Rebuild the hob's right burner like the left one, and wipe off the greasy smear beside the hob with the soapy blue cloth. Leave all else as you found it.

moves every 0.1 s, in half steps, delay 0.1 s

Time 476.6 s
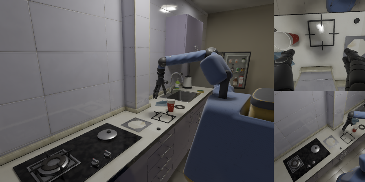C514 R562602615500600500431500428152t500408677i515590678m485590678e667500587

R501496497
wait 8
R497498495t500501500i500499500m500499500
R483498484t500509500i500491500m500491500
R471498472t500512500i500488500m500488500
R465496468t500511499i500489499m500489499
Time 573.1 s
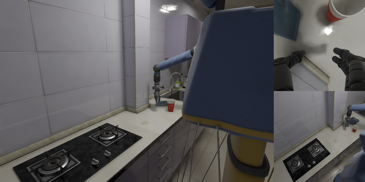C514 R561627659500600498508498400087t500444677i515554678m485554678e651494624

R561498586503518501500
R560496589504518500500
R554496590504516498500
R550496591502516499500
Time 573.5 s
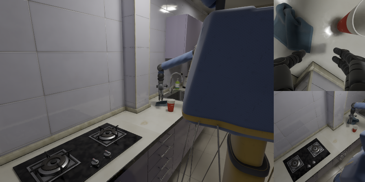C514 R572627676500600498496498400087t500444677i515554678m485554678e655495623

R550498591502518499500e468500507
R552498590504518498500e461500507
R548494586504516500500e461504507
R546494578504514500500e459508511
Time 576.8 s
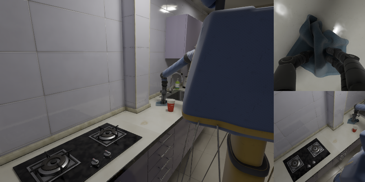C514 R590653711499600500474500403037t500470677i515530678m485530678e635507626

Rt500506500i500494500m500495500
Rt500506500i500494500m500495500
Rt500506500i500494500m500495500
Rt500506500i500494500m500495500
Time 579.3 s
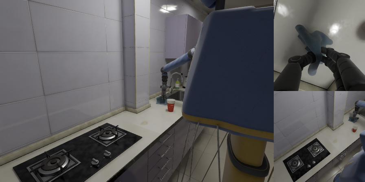C514 R589634708499600501474501403000t500490677i515509679m485509679e646497625

R480422450
R480430448
R480438450
R482450458
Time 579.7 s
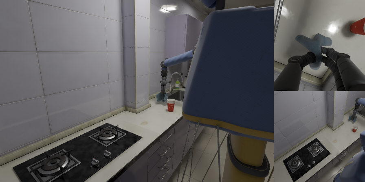C514 R585618699499600501474501403000t500490677i515509679m485509679e657494623

R487464468
R494480483
hold
R503496496499500498500
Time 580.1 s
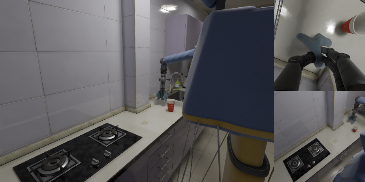C514 R582610692499600501474500403000t500490677i515509679m485509679e661493622

hold
hold
hold
hold
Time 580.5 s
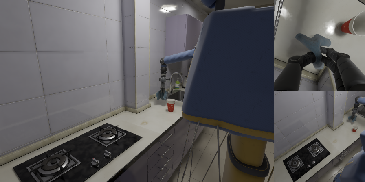C514 R582610692500600500474500403000t500490677i515509679m485509679e660493622

hold
hold
hold
hold
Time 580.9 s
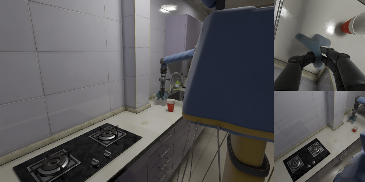C514 R582610692500600500474500403000t500490677i515509679m485509679e660493622

hold
hold
hold
hold
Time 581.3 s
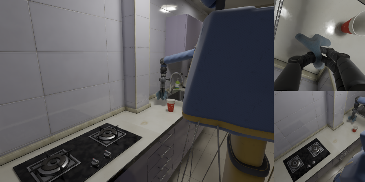C514 R582610692500600500474500403000t500490677i515509679m485509679e660493622

hold
hold
hold
hold
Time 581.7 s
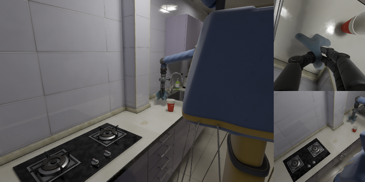C514 R582610692500600500474500403000t500490677i515509679m485509679e660493622

hold
hold
hold
R488482475
R472468451500502500500
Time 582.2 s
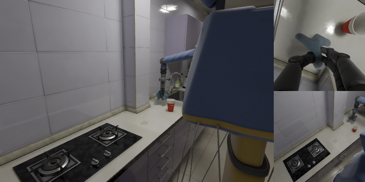C514 R582610692500600500474500403000t500490677i515509679m485509679e660493622

R460456430
R453452420e499490498
R449458411e493488499
R446468406
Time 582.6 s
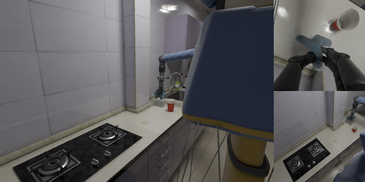C514 R574602680500600501473501404000t500490677i515509679m485509679e663492621

R447482403
R449494402
R450504400
R454510398
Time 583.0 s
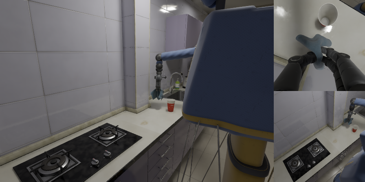C514 R564598662500600501473501404000t500490677i515509679m485509679e662491621

R460518397e476496505
R467524398e478496506
R474532399e478500506
R479542399
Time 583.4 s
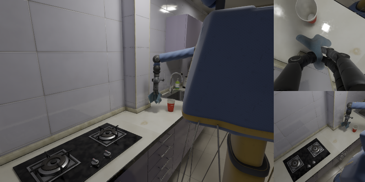C514 R554603638500600501473501404000t500490677i515509679m485509679e657490623

R481546400
R484548401
R485548403
R485548403e459506506
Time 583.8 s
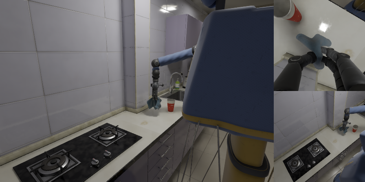C514 R550613617500600501473501404000t500490677i515509679m485509679e650492625

R482552407e447506510
R478558411
R474570422
R469576435
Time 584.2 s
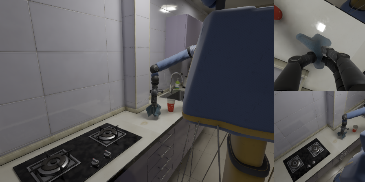C514 R546623600500600501473501404000t500490677i515509679m485509679e637493627

R470576446
R472572456e435526502
R477558466
R482544475
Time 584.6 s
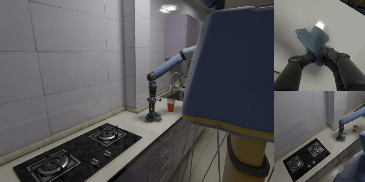C514 R540640587501600500473500404000t500490677i515509679m485509679e620500628

R488536479
R489530481
R494516487
R497504495
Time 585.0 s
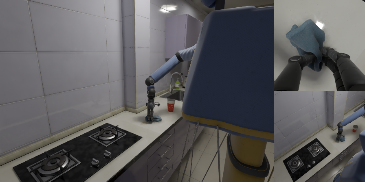C514 R536651581501600500473500404000t500490677i515509679m485509679e612504627

hold
hold
R501504497
R498508496
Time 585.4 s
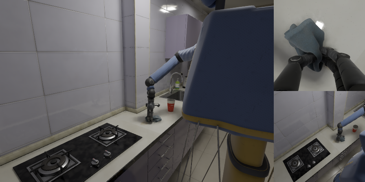C514 R535652581500600500473500404000t500490677i515509679m485509679e611505627

R492508488
R485506478
R471506463
R457506447e437512493
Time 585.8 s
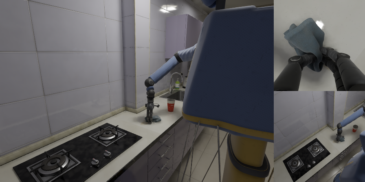C514 R534653580500600500473500404000t500490677i515509678m485509679e608505627

R445504435e419512488
R440504431e418514486
R442506434e418516481
R450504442e429516481
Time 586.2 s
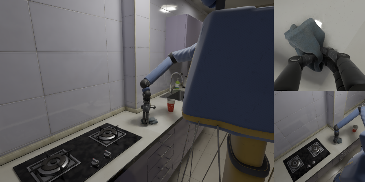C514 R523653567500600501473501404000t500490677i515509678m485509679e592507624

R461504456e452512487
R475506474
R492504497
R508504516
